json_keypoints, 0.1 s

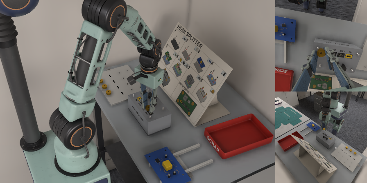R 383 173 999, 1 1 -100, -42 91 0, 25. Base. Camera -137 -770 1970, 34 69 -64, 89 -45 0
{"arm": {"points": [381.2, 172.1, 1118.8, 391.9, 152.5, 998.8, 373.1, 193.0, 998.9]}, "base": [0.0, 0.0, 0.000]}

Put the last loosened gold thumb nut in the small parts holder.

{"arm": {"points": [371.7, 216.7, 1129.1, 379.6, 198.6, 1009.1, 365.8, 235.2, 1009.1]}, "base": [-0.2, -0.1, 0.000]}
